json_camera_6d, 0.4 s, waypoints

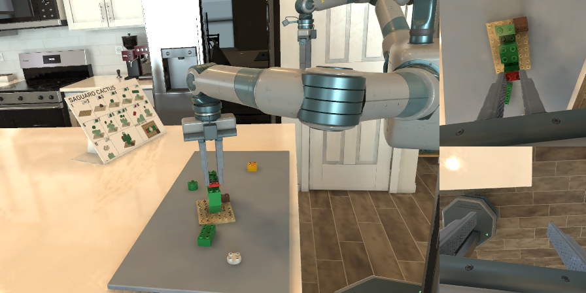R 376 -346 1608, 7 94 34, 36 -35 87, 128. L -16 85 946, 7 94 35, 99 -11 9, 24. Base. Camera 537, -7 -94 -35
{"right": {"position": [0.376, -0.346, 1.608], "rotation": [-0.932, -0.059, 0.359, 0.356, -0.347, 0.868], "gripper": 0.128}, "left": {"position": [-0.016, 0.085, 0.946], "rotation": [-0.124, -0.336, 0.934, 0.990, -0.111, 0.092], "gripper": 0.024}, "base": [0.000, 0.000, 0.000]}

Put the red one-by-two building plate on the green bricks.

{"right": {"position": [0.375, -0.346, 1.608], "rotation": [-0.931, -0.058, 0.359, 0.356, -0.347, 0.868], "gripper": 0.128}, "left": {"position": [-0.016, 0.092, 0.948], "rotation": [-0.116, -0.336, 0.935, 0.991, -0.109, 0.083], "gripper": 0.000}, "base": [0.000, 0.000, 0.000]}
